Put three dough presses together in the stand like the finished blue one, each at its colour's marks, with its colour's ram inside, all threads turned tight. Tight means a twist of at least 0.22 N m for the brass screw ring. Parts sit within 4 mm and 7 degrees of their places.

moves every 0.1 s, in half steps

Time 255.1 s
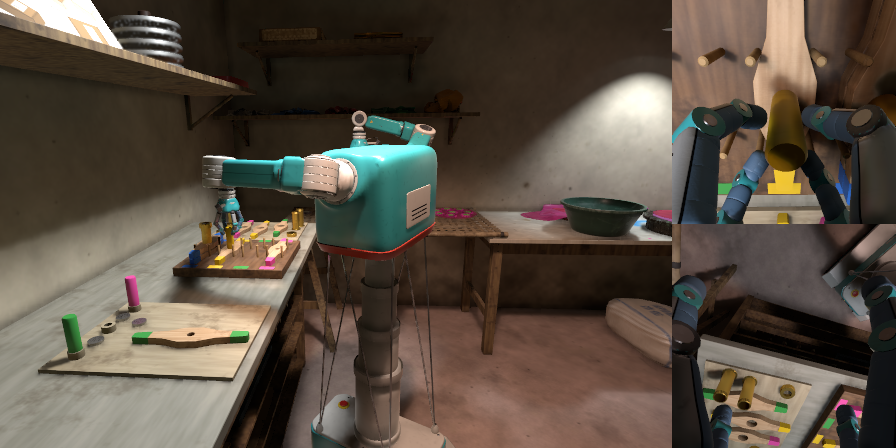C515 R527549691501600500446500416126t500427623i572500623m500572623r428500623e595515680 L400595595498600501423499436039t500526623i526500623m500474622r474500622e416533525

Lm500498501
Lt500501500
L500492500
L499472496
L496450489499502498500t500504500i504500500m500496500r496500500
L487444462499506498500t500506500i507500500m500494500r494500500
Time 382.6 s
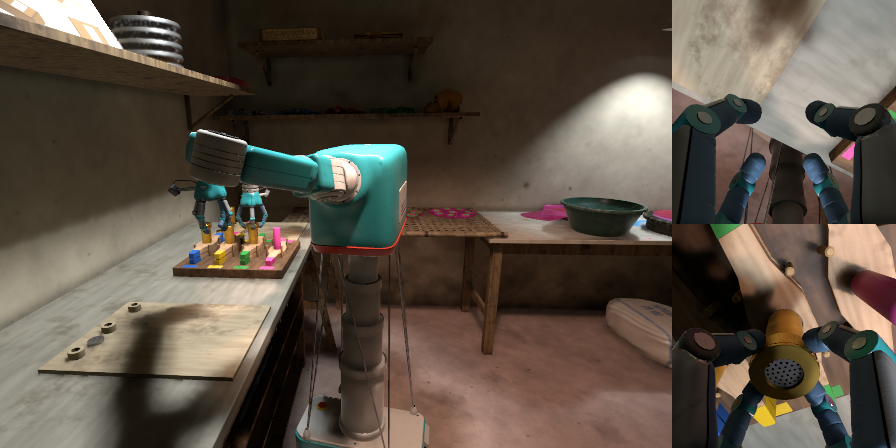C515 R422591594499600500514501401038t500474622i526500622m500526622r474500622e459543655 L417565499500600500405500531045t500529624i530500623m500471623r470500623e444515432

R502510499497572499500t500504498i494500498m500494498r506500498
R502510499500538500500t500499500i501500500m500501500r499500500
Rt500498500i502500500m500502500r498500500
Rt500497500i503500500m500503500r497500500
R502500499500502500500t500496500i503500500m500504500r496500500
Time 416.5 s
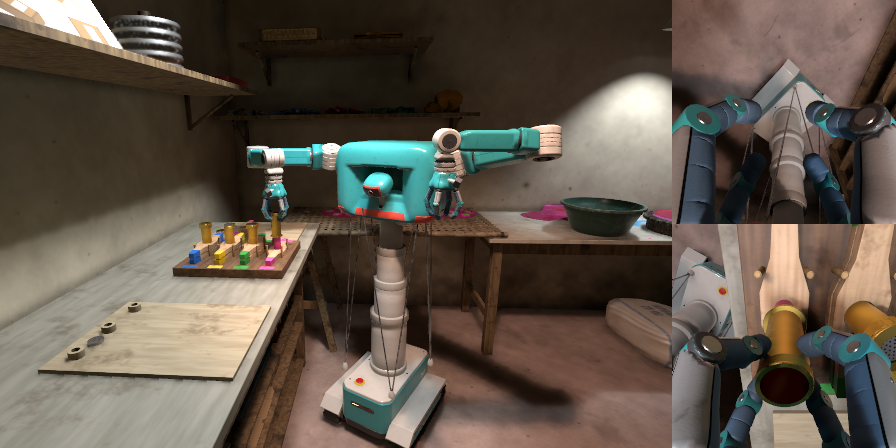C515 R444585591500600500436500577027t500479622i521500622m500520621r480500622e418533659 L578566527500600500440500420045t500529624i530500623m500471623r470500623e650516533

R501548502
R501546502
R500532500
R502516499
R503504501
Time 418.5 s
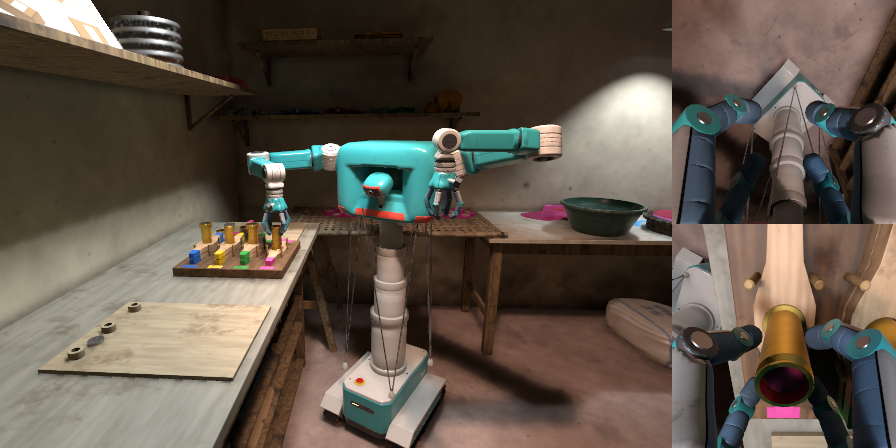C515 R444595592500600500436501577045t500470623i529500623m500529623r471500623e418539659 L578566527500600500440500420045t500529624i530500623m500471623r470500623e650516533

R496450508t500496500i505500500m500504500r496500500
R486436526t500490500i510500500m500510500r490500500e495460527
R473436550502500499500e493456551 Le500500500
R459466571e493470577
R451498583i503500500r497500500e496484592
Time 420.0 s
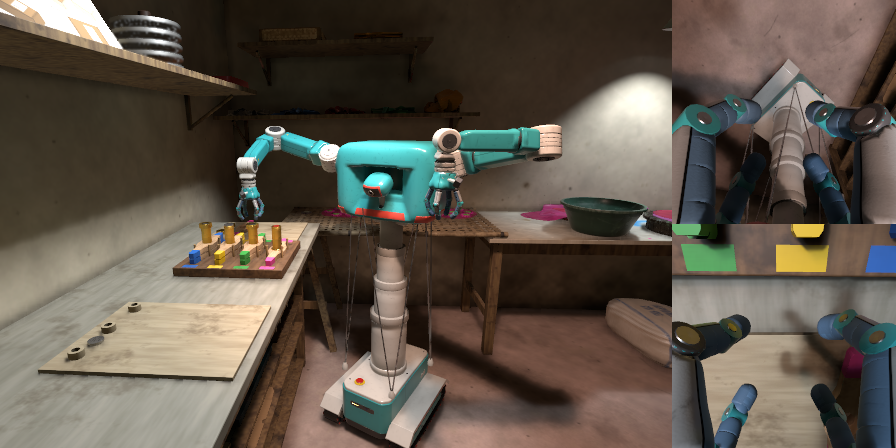C515 R407595652501600500436500577065t500461623i539500623m500539623r461500623e429515713 L578565528500600500440500420045t500529624i530500623m500471623r470500623e650516533

R447520586
R447520586
R447518586
R449518585
R447520586
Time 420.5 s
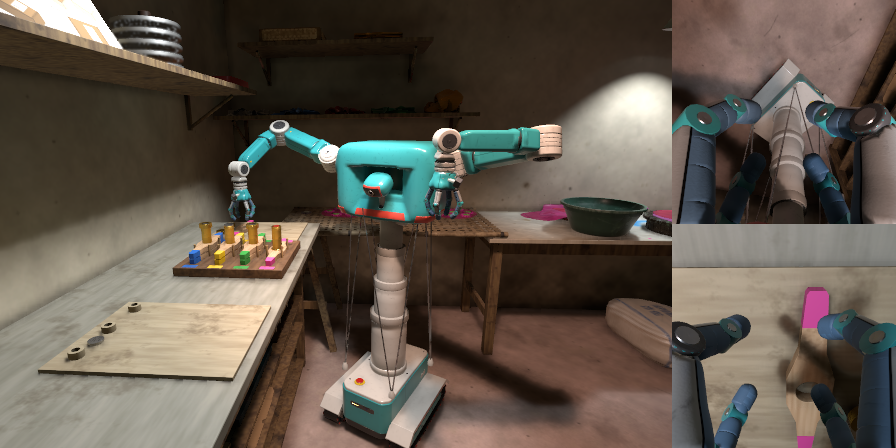C515 R392601676501600500436500577065t500461623i539500623m500539623r461500623e435509719 L578565528500600500440500420045t500529624i530500623m500471623r470500623e650516533

R447520586
R447520586
R449520585
R449522585
R449520585
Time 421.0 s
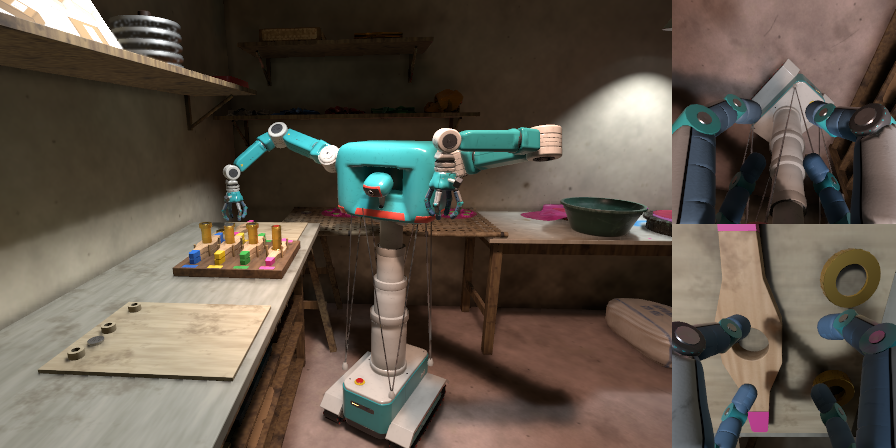C515 R378607700501600501436500577065t500461623i539500623m500539623r461500623e434512719 L578565528500600500440500420045t500529624i530500623m500471623r470500623e650516533

R447520586
R450520581
R458516568
R469510551
R486504526499500503500
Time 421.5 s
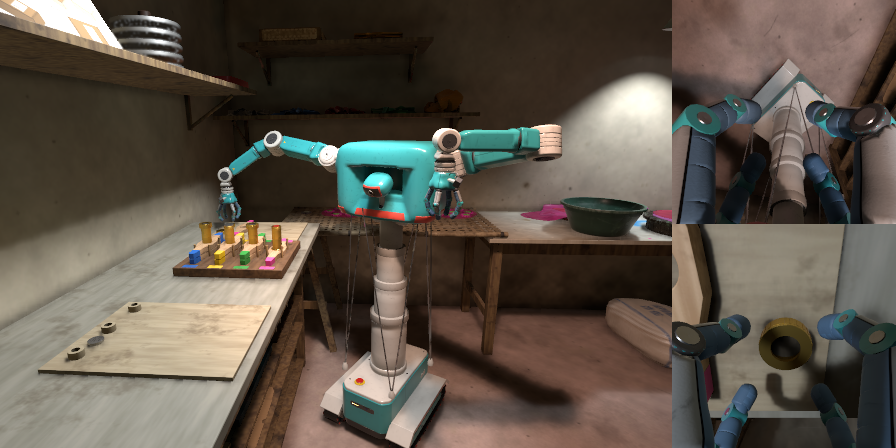C515 R366612718501600500436500577065t500461623i539500623m500539623r461500623e429521717 L578565528500600500440500420045t500529624i530500623m500471623r470500623e650516533

R497500510
hold
hold
R503516501t500503500i497500500m500497500r502500500
R503532501t500504499i494500499m500494499r506500499
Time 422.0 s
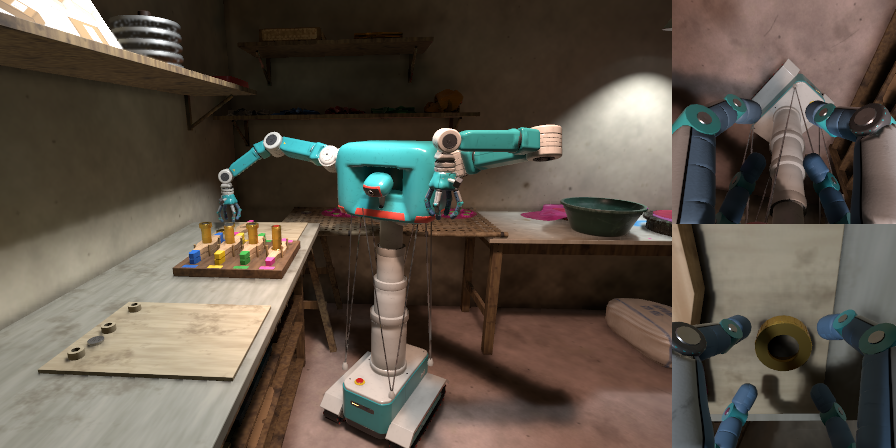C515 R367614718500600500436500577062t500462623i538500623m500538623r462500623e429523717 L578566528500600500440500420045t500529624i530500623m500471623r470500623e650516533

R503538501t500502500i498500500m500498500r502500500
R501534502t500505499i493500499m500493499r507500499
R501518502t500500501i501500500m500501500r499500500
Rt500499500
Ri503500501r497500501
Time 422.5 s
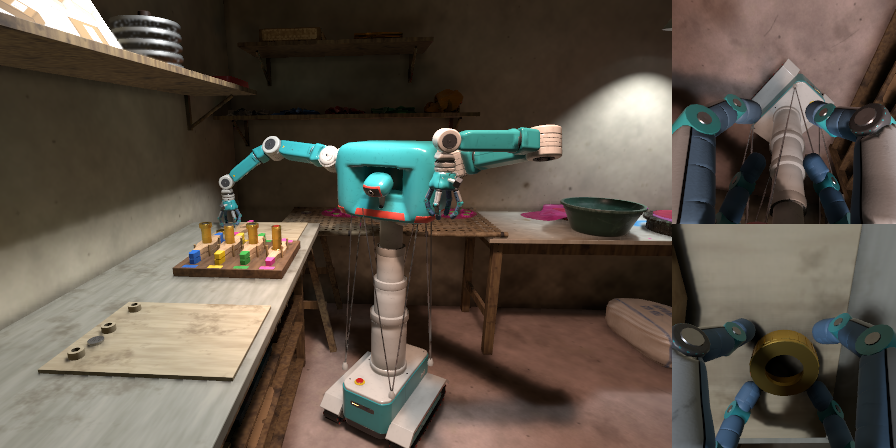C515 R367620718500600500436500577058t500464623i536500622m500535623r465500623e427527716 L578565528500600500440500420045t500529624i530500623m500471623r470500623e650516533

Rt500499500
Rt500504500i497500500m500497500r503500500
R500498500499500498500i495500500m500496500r505500500
Rt500505500i495500500
R500498500500500500500t500505500i495500500m500496500r504500500
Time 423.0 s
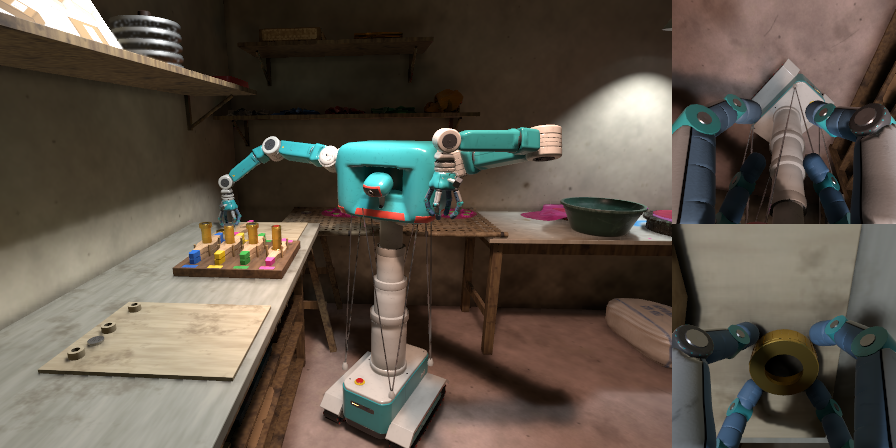C515 R367620718501600500436500577051t500468623i532500623m500533623r468500623e427528715 L578565528500600500440500420045t500529624i530500623m500471623r470500623e650516533

Rt500505500i495500500m500496500r504500500
Rt500504500i496500500m500496500r504500500
Ri497500500m500496500
Rt500505498i492500498m500493498r507500498
Rt500511496i484500494m500485495r515500494
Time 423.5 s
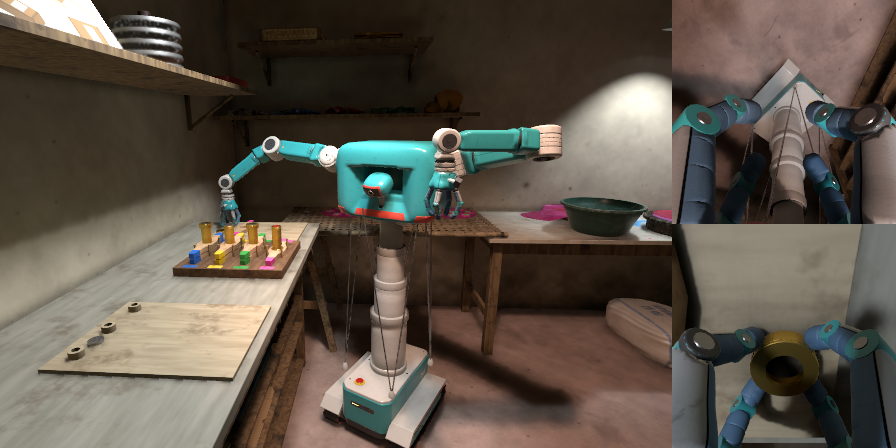C515 R367620718500600500436500577041t500473623i528500623m500528622r473500623e427527715 L578565528500600500440500420045t500529624i530500623m500471623r470500623e650516533

Rt500517493i476500489m500478490r523500490
R501494502
R502474499i478500490r521500491
R504450492500498500500t500514493m500480491r520500491
R508432470500492500500t500514494i479500491m500481492
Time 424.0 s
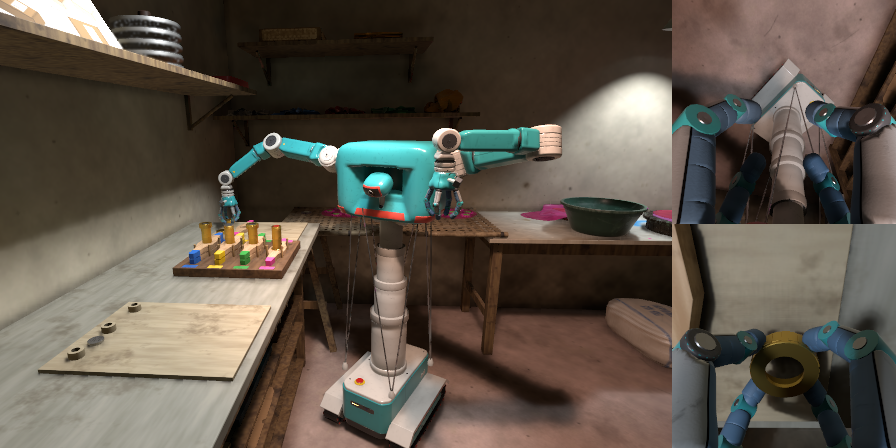C515 R367614717500600500435500576039t500474622i527500622m500527622r474500622e428524716 L578565528500600500440500420045t500529624i530500623m500471623r470500623e650516533

R514428444500486500500
R521442421500480500500
R525460409500478500500i478500490m500480491
R526470404500476500500
R526472404500476500500
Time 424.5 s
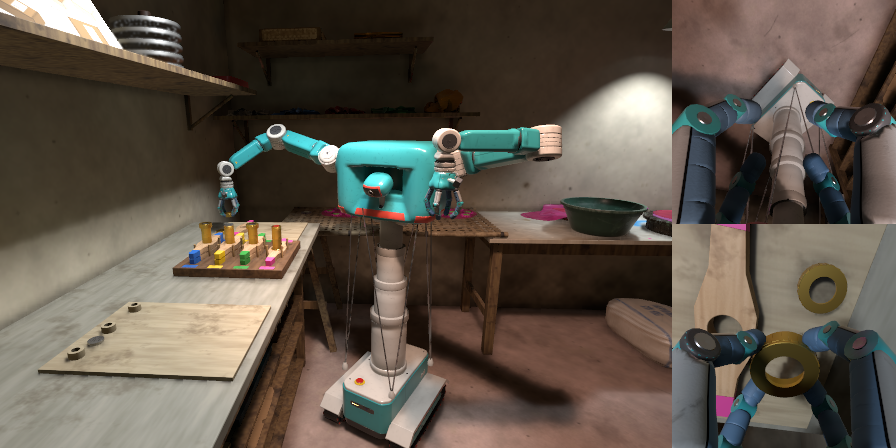C515 R373601693500600501421500562039t500474622i527500622m500527622r474500622e432514718 L578565528500600500440500420045t500529624i530500623m500471623r470500623e650516533

R527472402500476500500
R526472404499476498500
R526472404497476499500
R526472404498476501500
R528472403500476500500
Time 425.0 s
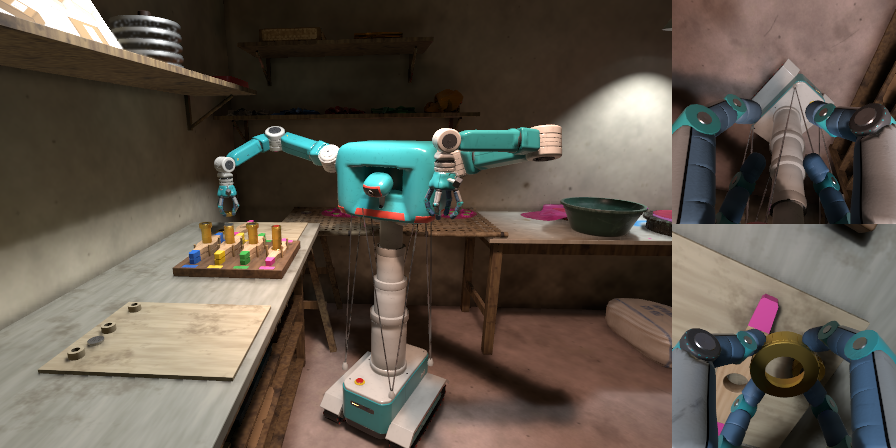C515 R380594666500600500409500542039t500474622i527500622m500527622r474500622e429516714 L578565528500600500440500420045t500529624i530500623m500471623r470500623e650516533

R528472403500476500500e478514467
R525472402500476500500
R525470402500476500500
R526472404500476500500
R526472404498476501500
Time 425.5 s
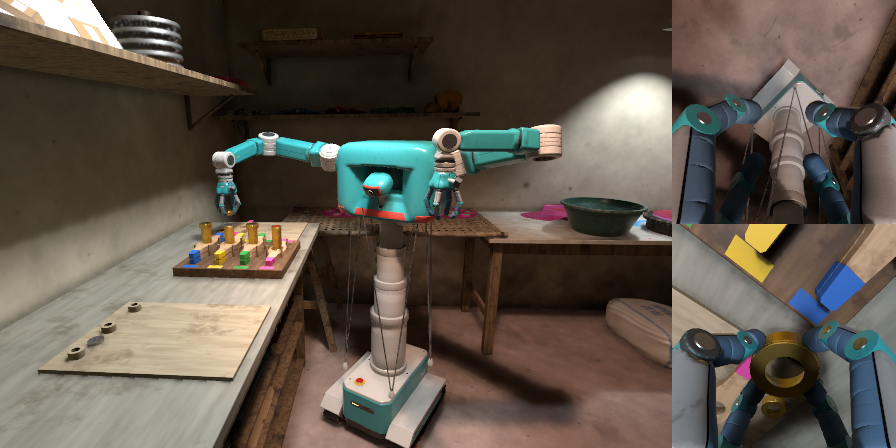C515 R387587639500600500402500520039t500474622i527500622m500527622r474500622e422521703 L578566528500600500440500420045t500529624i530500623m500471623r470500623e650516533

R526472404498476501500
R528472403500476500500
R526472404500476500500
R526472404500476500500
R528472403500476500500
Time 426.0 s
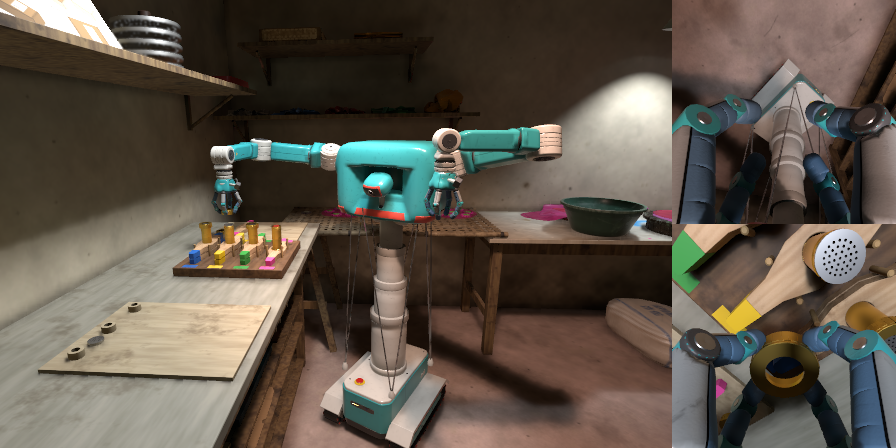C515 R395581612500600500400500497039t500474622i527500622m500527622r474500622e417526683 L578565527500600500440500420045t500529624i530500623m500471623r470500623e650516533

R526472406500476500500
R520476425498482501500
R515482446498486501500
R510488473
R504494492500498500500
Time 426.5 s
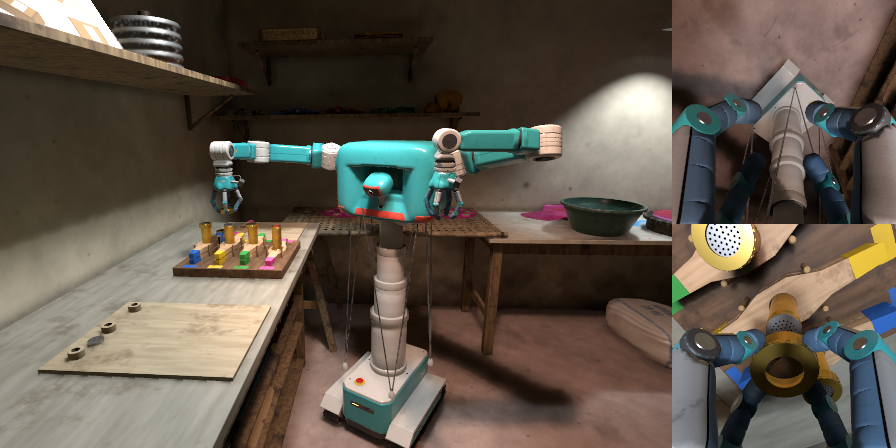C515 R399577596500600500401500483039t500474622i527500622m500527622r474500622e417528666 L578566527500600500440500420045t500529624i530500623m500471623r470500623e650516533

hold
hold
R503512503
R503528503
R503530503
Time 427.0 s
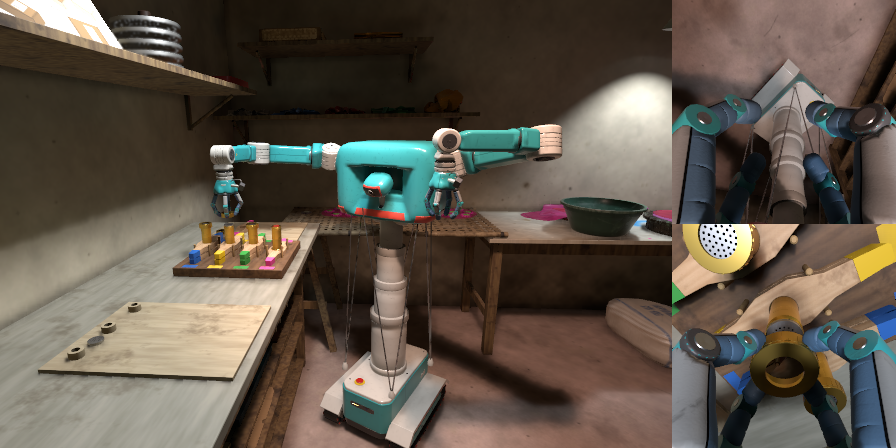C515 R399581596500600500401500483039t500474622i527500622m500527622r474500622e417529666 L578566527500600500440500420045t500529624i530500623m500471623r470500623e650516533

R503528501498500501500
R503522501e499506504
R501518502e500502500
R501516502
R500516500
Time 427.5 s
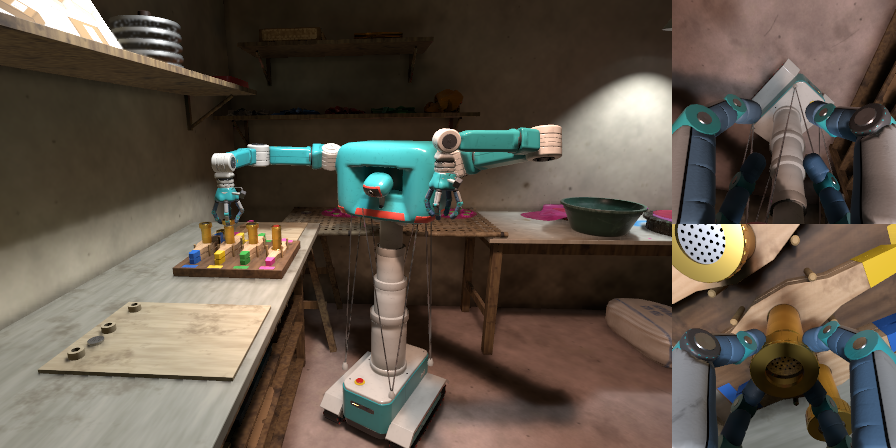C515 R399587596500600499401500483039t500474622i527500622m500527622r474500622e417531666 L578566527500600500440501420045t500529624i530500623m500471623r470500623e650516533

R501516502
R501512502
R501506502
hold
hold
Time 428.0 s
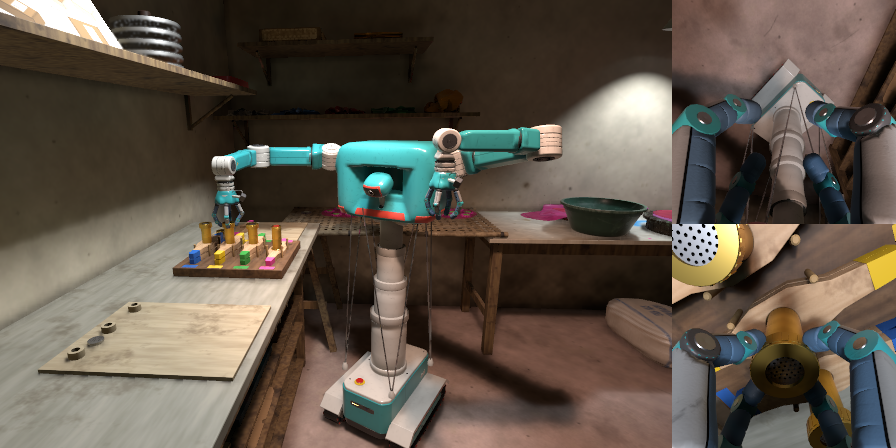C515 R399590596500600499401500483039t500474622i527500622m500527622r474500622e417532666 L578565527500600500440500420045t500529624i530500623m500471623r470500623e650516533

R503506501500516500500
R503510501500536500500
R503512501502562499500
R503512501501588497500
R503510501501600497500t500515494i477500490m500478491r521500491
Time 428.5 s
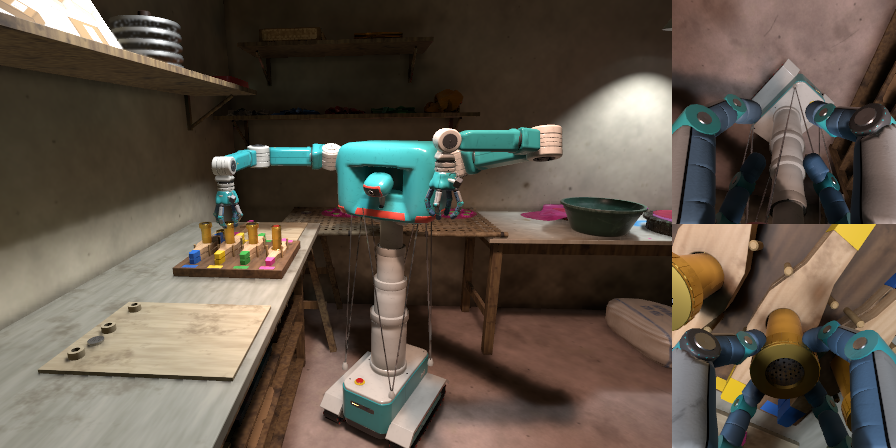C515 R399590596500600499407500537039t500474622i526500622m500527622r474500622e417532666 L578566528500600500440500420045t500529624i530500623m500471623r470500623e650516533

R503510503501602497500
R503512503502600499500
R503512503502602499500
R503510503501604497500
R503510503501602497500
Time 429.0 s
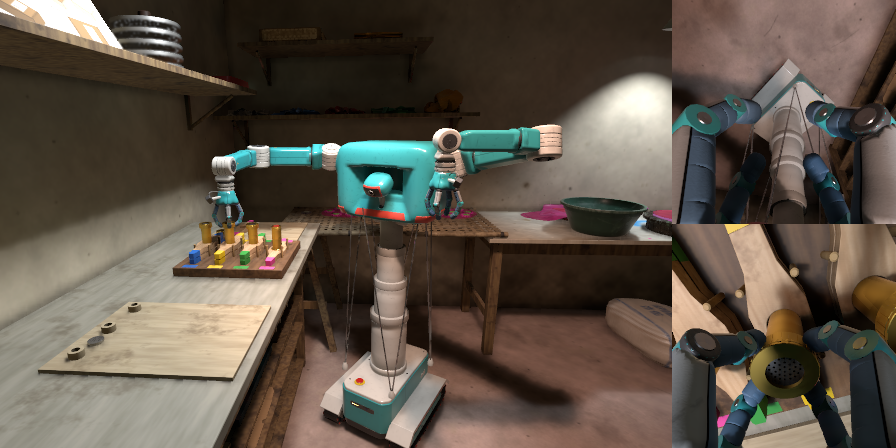C515 R399590596500600499477501597039t500474622i526500622m500527622r474500622e417533666 L578566528500600500440500420045t500529624i530500623m500471623r470500623e650516533

R503512503501602497500
R503512503501602497500
R503510503501602497500
R503510503501602497500e499498498
R503512503501602497500e499496498
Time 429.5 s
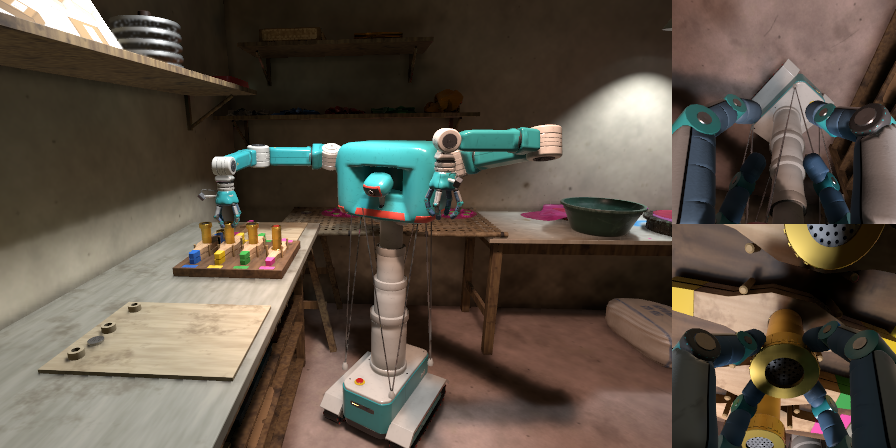C515 R399590596500600499566501575039t500474622i526500622m500527622r474500622e417532666 L578565527500600500440500420045t500529624i530500623m500471623r470500623e650516533

R503512503501602497500
R503510503501604497500
R503510503501602497500
R503510503501602497500
R505510502501602497500
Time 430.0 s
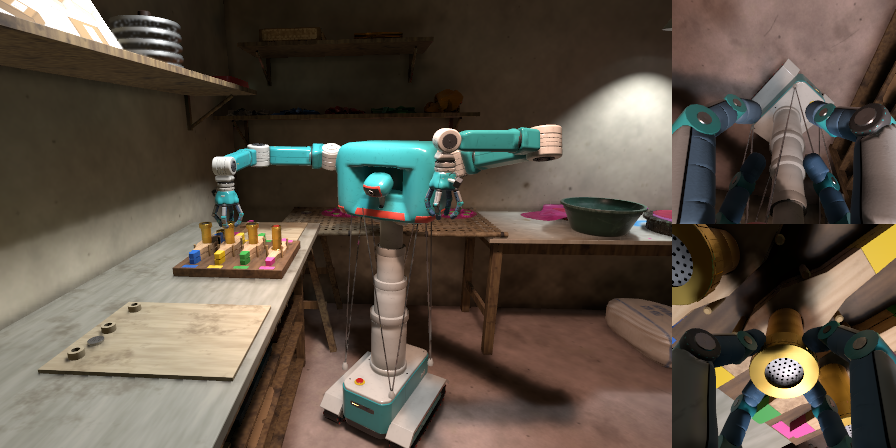C515 R399590596499600499599501488039t500474622i526500622m500527622r474500622e417531666 L578566528500600500440500420045t500529624i530500623m500471623r470500623e650516533

R505512502501602496500
R503512503501602496500
R503510501501604497500
R504510501501602497500
R504510501499602498500
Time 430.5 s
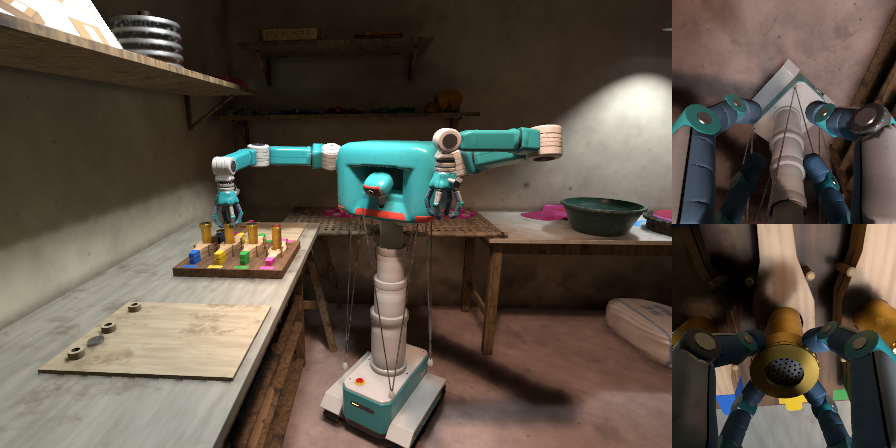C515 R399590596499600500547500412039t500474622i526500622m500527622r474500622e417531666 L578565528500600500440500420045t500529624i530500623m500471623r470500623e650516533

R504512501499596498500t500512495i483499493m500484494r516499494
R503512501501568497500t500504498i494500498m500494498r506500498
R503512501501534497500t500499500i501500500m500501500r499500500
R503510501499514498500t500498500i502500500m500502500r498500500
Rt500497500i503500500m500503500r498500500
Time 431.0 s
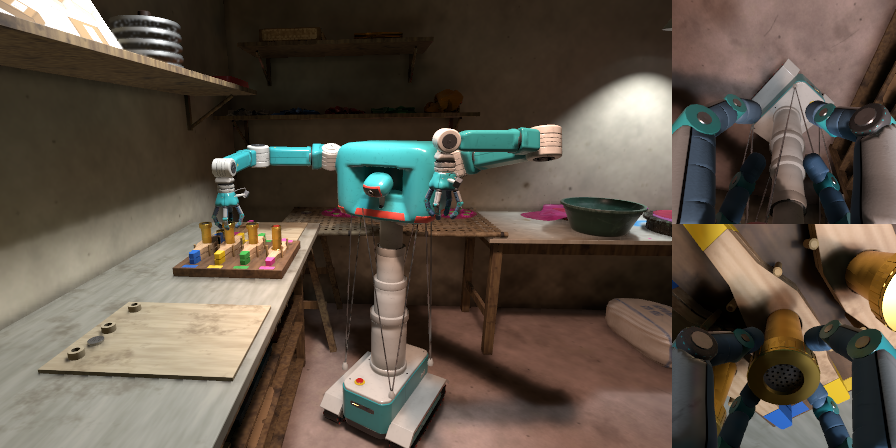C515 R399592596500600500506500400043t500472622i528500622m500529622r471500622e417532666 L578566527500600500440501420045t500529624i530500623m500471623r470500623e650516533

Rt500496500i504500500m500504500r497500500
Rt500494501i506500501m500505501r495500501
Rr495500501
Rm500503501
R501498502500486500500i502500500
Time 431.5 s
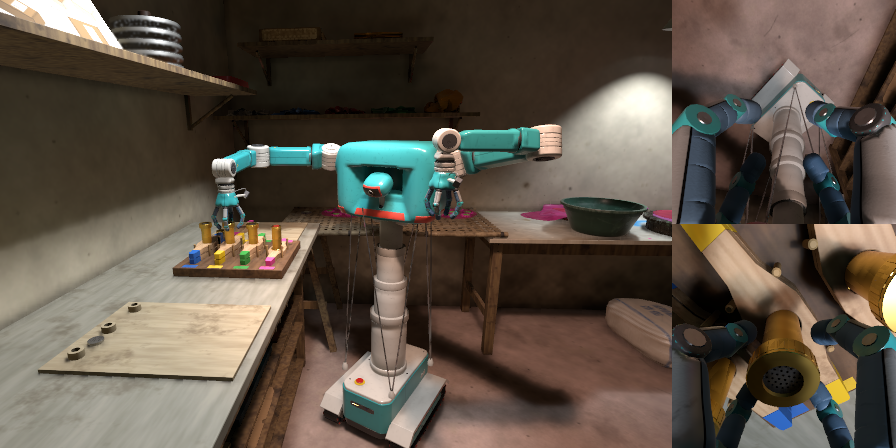C515 R399592596500600499507499400054t500466623i534500623m500534623r466500623e417532666 L578565527500600500440500420045t500529624i530500623m500471623r470500623e650516533

R501498502500462500500t500499500
R501496502501436502500i501500500m500501500
R503496501501412502500
R502496499500398500500
R501496502500394500500
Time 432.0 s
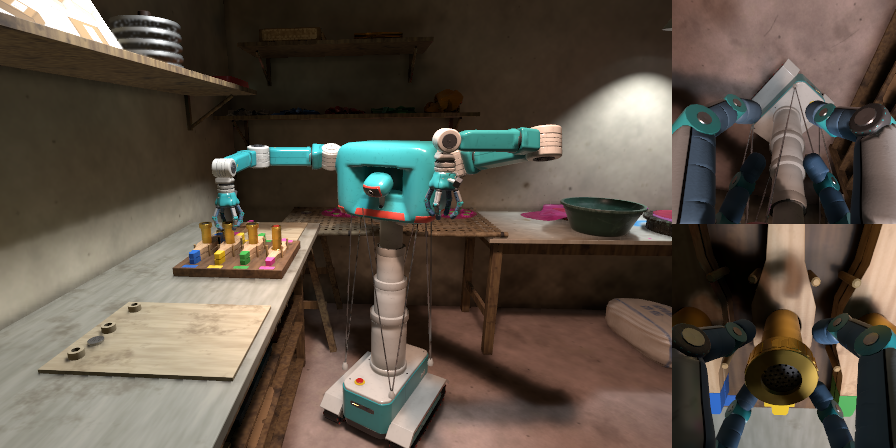C515 R399592596501600500573500432056t500465623i535500623m500535623r465500623e417532666 L578565527500600500440500420045t500529624i530500623m500471623r470500623e650516533

R501496502498394501500
R501496502499394503500e498494501
R501496502499392503500
R501496502500394500500
R501496502500394500500
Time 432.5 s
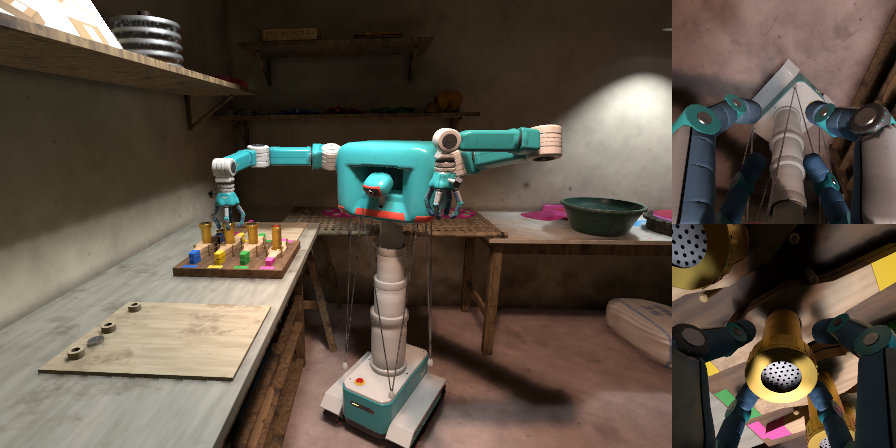C515 R399591596501600500597499526056t500465623i535500623m500535623r465500623e417532666 L578566527500600500440500420045t500529624i530500623m500471623r470500623e650516533

R500496500499394503500
R503496501499394503500
R503496501501394502500
R501496502500394500500
R500496500500394500500
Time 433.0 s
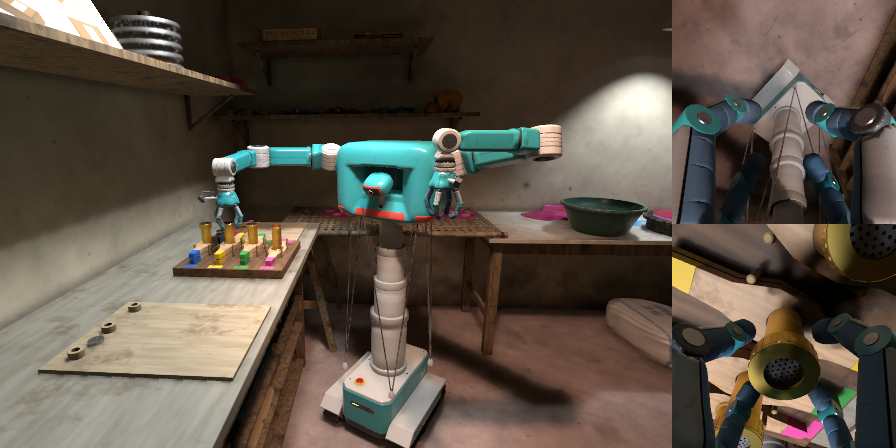C515 R399591596500600500530500595056t500465623i535500623m500535623r465500623e417533666 L578566527500600500440500420045t500529624i530500623m500471623r470500623e650516533

R501496502498394501500
R501496502499392503500
R501496502501392502500
R501496502500394500500
R500496500500394500500
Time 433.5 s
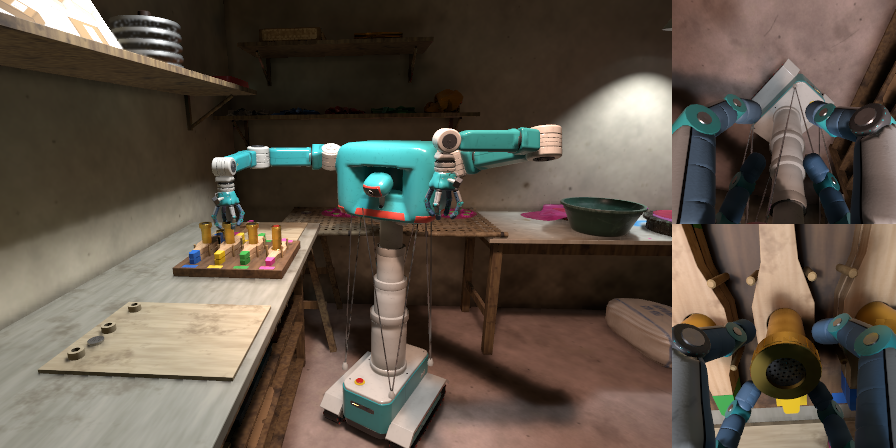C515 R399591596500600500435500576056t500465623i535500623m500535623r465500623e417533666 L578566527500600500440500420045t500529624i530500623m500471623r470500623e650516533

R501496502498394501500
R503496501498394501500e498492501
R503496501501394502500
R500494500501394502500
R501496502500394500500t500501500m500499500r501500500
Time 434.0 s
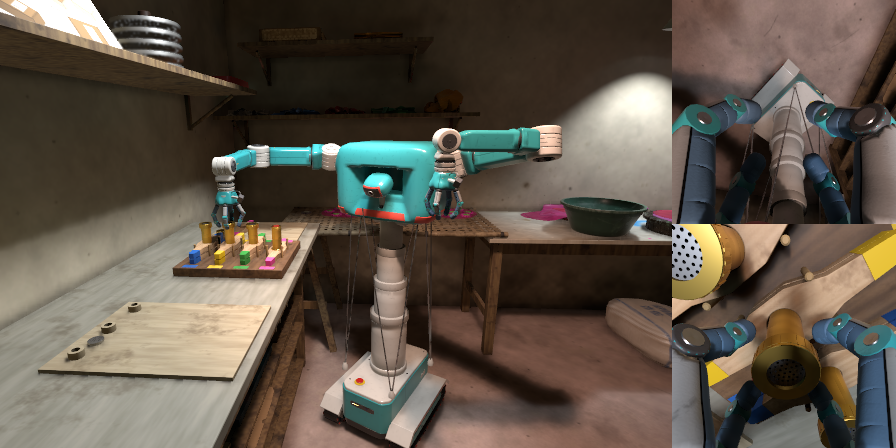C515 R399590596500600500401500485056t500465623i535500623m500535623r465500623e417532666 L578566527500600500440500420045t500529624i530500623m500471623r470500623e650516533

R501496502498392501500t500505500i491500500m500491500r505500500
R501496502498392501500m500490500
R501496502501394502500t500505500i495500500m500495500r505500500
R500496500501396502500t500505500i496500500m500501500r505500500
R501496502500422500500t500505500i501500500m500501500r505500500
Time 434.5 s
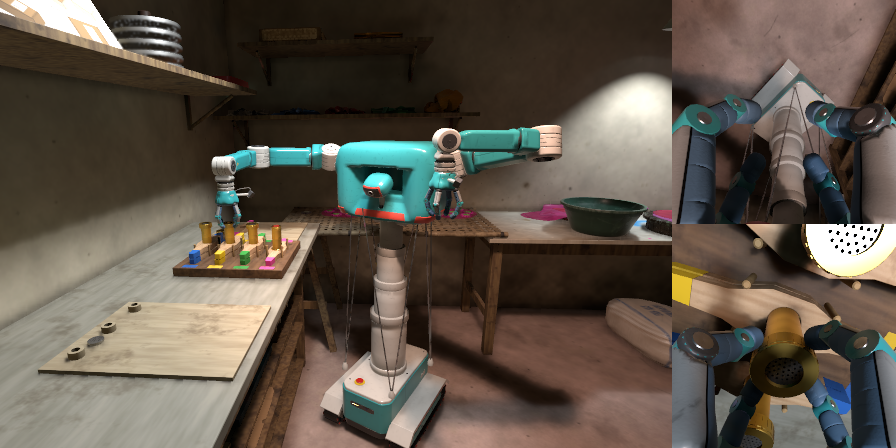C515 R399590596500600500457500410044t500472623i528500623m500530623r471500623e417533666 L578566527500600500440500420045t500529624i530500623m500471623r470500623e650516533

R501496502500466500500t500502499i495500498m500493498r505500498
R501502502500500500500t500508496i484500494m500482494r514500494
R502510499500524500500t500514494i476500489m500475489r522500490
R503512501500552500500i477500490m500477490r521500491
R503510501500584500500t500514494i477500489m500476489r522500490
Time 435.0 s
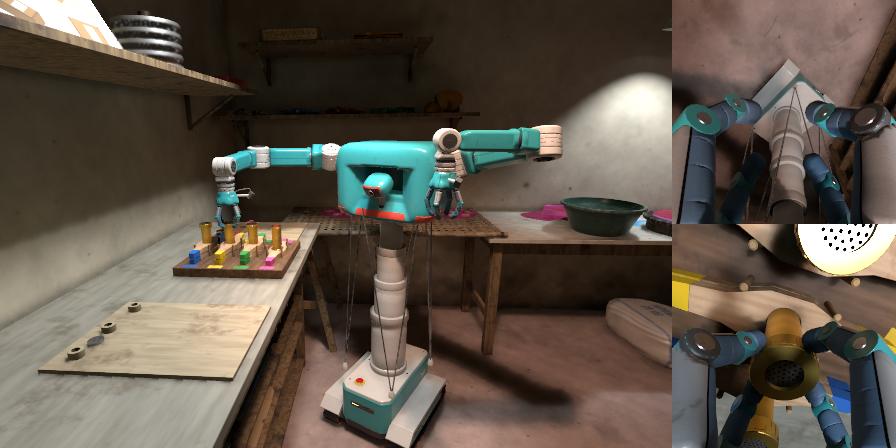C515 R399590596500600499440499420039t500475622i526500622m500527622r473500622e417533666 L578565528500600500440500420045t500529624i530500623m500471623r470500623e650516533

R501510502501602497500i477500490r523500490
R501510502501608497500
R501508502501608497500m500475489
R501508502501608497500t500514494i476500489
R501510504499608498500
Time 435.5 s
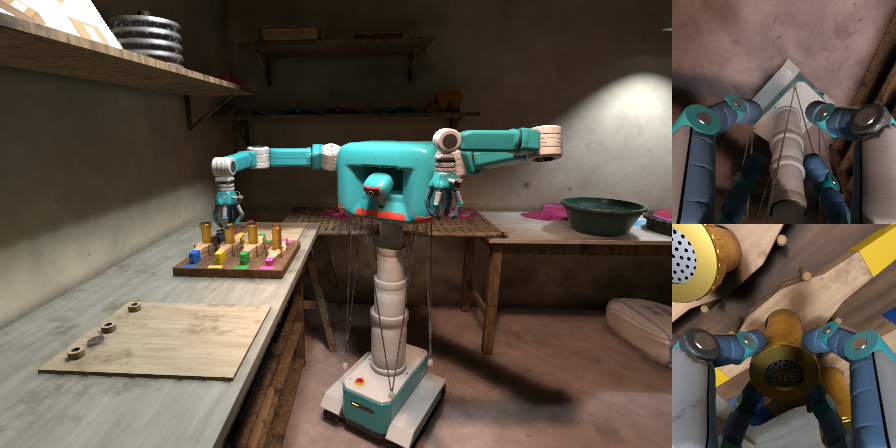C515 R399591596500600499400500508039t500475622i526500622m500527622r474500622e417533666 L578566528500600500440500420045t500529624i530500623m500471623r470500623e650516533

R501510504500608500500
R501510504501608497500e499494498
R501510504501608497500e500494500
R501508504501608497500e501502502
R501508504501608497500
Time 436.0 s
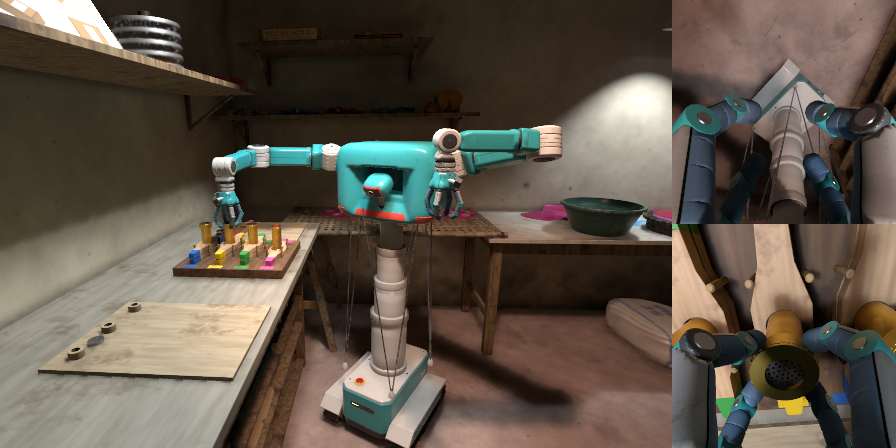C515 R399591596500600499453501588039t500475622i526500622m500527622r474500622e417532666 L578566527500600500440500420045t500529624i530500623m500471623r470500623e650516533

R501510504501608497500
R503510503501608497500
R503510503501608497500
R503510503501608497500
R503510503501608497500
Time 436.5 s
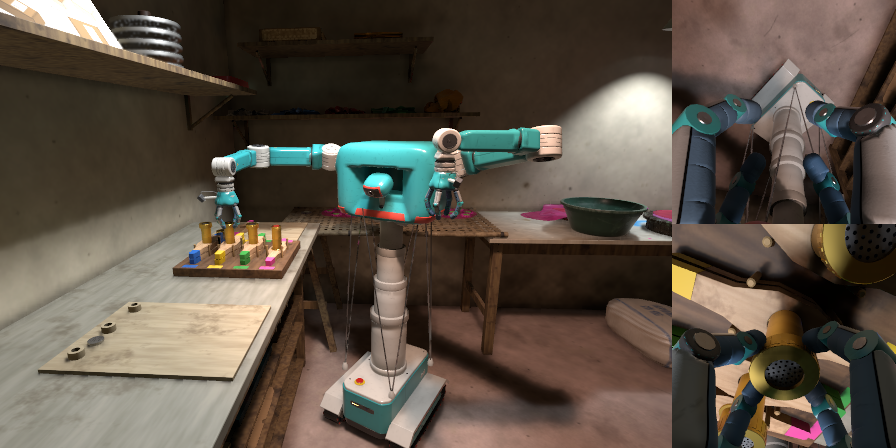C515 R399591596500600499550500586038t500475622i526500622m500527622r474500622e417532666 L578565528500600500440500420045t500529624i530500623m500471623r470500623e650516533

R503510503501608497500
R503510503499608498500
R503510503499608498500
R505508502501608497500
R505510502501608497500
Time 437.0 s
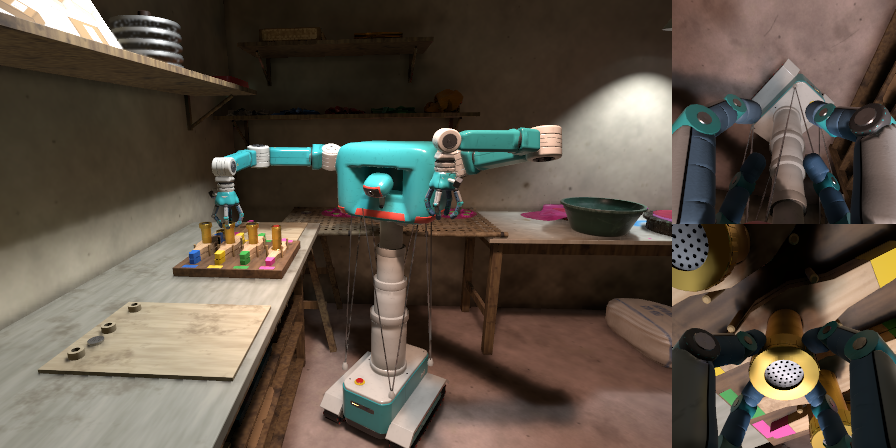C515 R399591596500600499600500503038t500474622i526500622m500527622r474500622e417532666 L578565528500600500440500420045t500529624i530500623m500471623r470500623e650516533

R503510501501608497500
R503510501501608497500
R503510501501608497500
R503508501501608497500
R503508501501608497500
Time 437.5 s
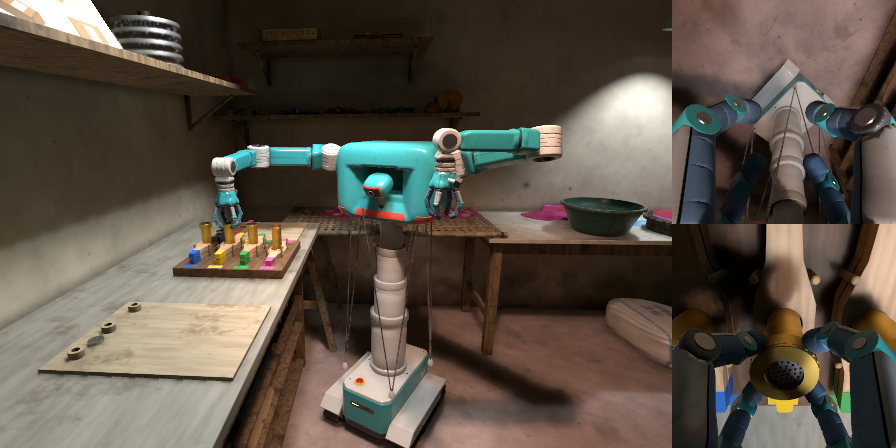C515 R399591596500600500556500417038t500475622i526500622m500527622r474500622e417532666 L578565528500600500440500420045t500529624i530500623m500471623r470500623e650516533

R503510501500608500500i477499490m500476489r522499490e498494501
R503510501500586500500t500507497i489499496m500488496r511499496e500496500
R503508501501548497500t500499500i500500501m500500501r500500501
R503508501501522497500t500498500i501500500m500501500r499500500
Rt500497500i503500500m500502500r498500500
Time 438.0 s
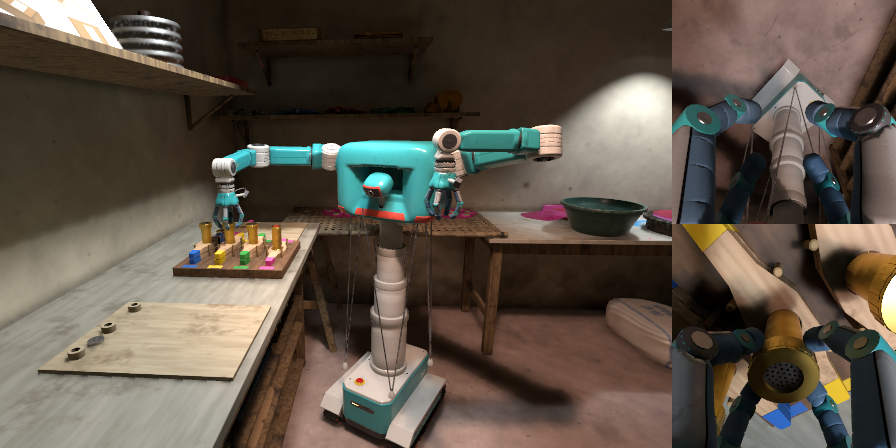C515 R399592596500600500507500400043t500472622i527500622m500529623r471500623e417531666 L578566527500600500440501420045t500529624i530500623m500471623r470500623e650516533

Rt500497500i504500499m500503499r497500499
Rt500495500i506500500m500506500r495500500
R501498502t500495501r495500501
Rt500496501i504500501
R501498502500494500500i503500501
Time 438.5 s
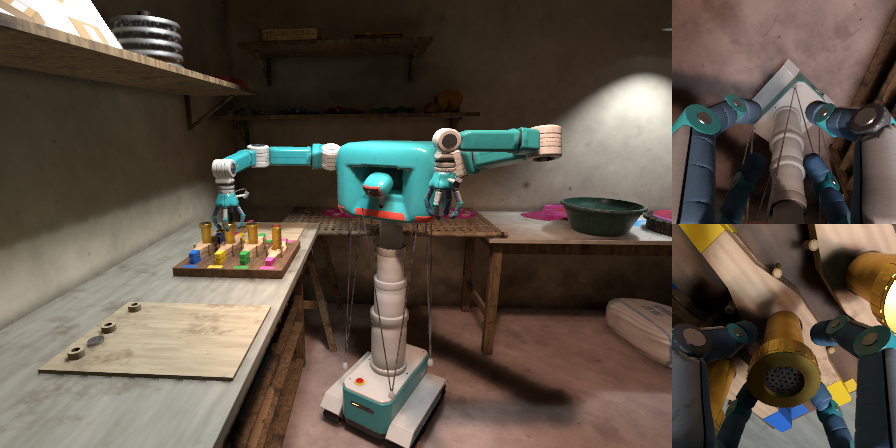C515 R399592596500600500507500400054t500466623i534500622m500534623r466500623e417532666 L578565527500600500440500420045t500529624i530500623m500471623r470500623e650516533

R501498502500472500500
R501496502498448501500t500499500r499500500
R500496500498420501500
R501496502501402502500
R503496501501396502500
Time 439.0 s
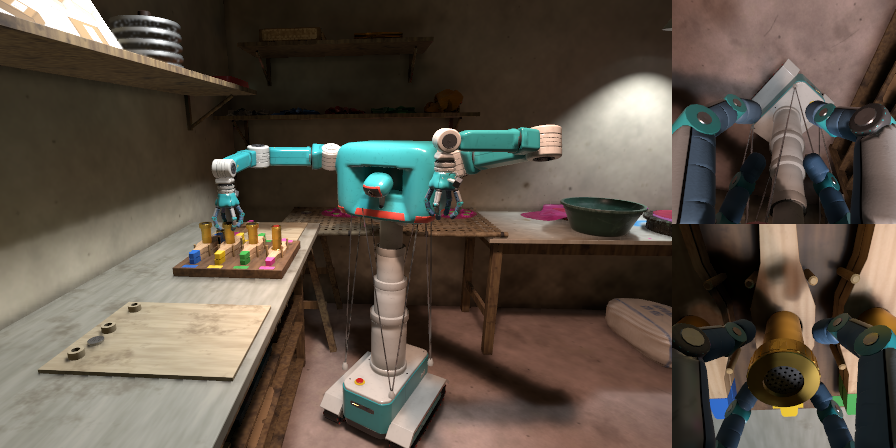C515 R399592596500600500568500426056t500465623i535500623m500534623r465500623e417532666 L578565527500600500440500420045t500529624i530500623m500471623r470500623e650516533

R502496499498394501500
R500496500498394501500
R501496502501392502500
R501496502501392502500
R501496502499394503500
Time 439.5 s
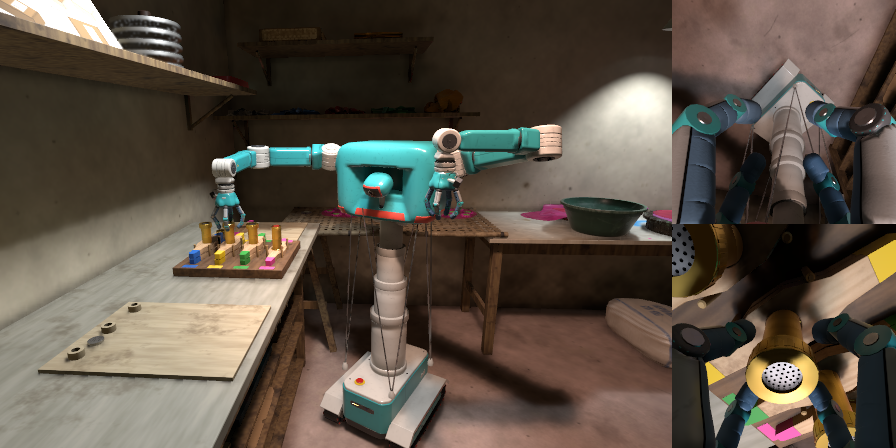C515 R399592596500600500598500518056t500465623i535500623m500534623r465500623e417533666 L578566527500600500440500420045t500529624i530500623m500471623r470500623e650516533

R501496502498394501500
R501496502500394500500
R503496501501394502500
R502496499501394502500
R501496502500394500500
